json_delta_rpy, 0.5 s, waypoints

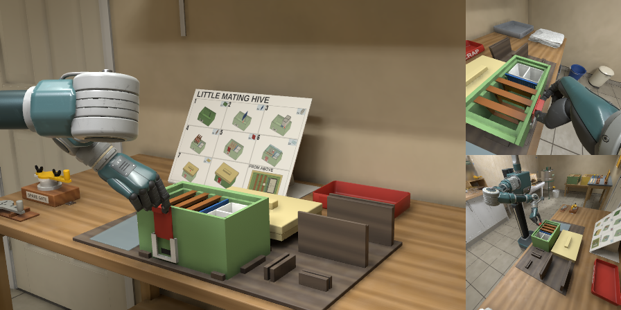R 455 -316 137, 46 0 -89, -1 -100 0, 12, tips 15 29 124, 15 67 125, 7 45 63, -10 43 56, -22 42 51. Base. Camera -405 -1173 553, 77 59 -25, 60 -80 -4

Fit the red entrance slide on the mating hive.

{"arm": {"position": {"x": 0.0, "y": 0.0, "z": -34.0}, "grip": 0.00, "thumb": {"thumb_x": 1.1, "thumb_y": 14.7, "thumb_z": -4.0}, "index": {"index_x": 1.9, "index_y": -14.5, "index_z": -4.2}, "middle": {"middle_x": 0.0, "middle_y": 0.0, "middle_z": -0.1}, "ring": {"ring_x": -0.1, "ring_y": 0.2, "ring_z": -0.3}, "little": {"little_x": 0.7, "little_y": -0.9, "little_z": 0.8}}, "base": {"forward": 0.7, "left": -1.0, "turn_left": 0.0}}
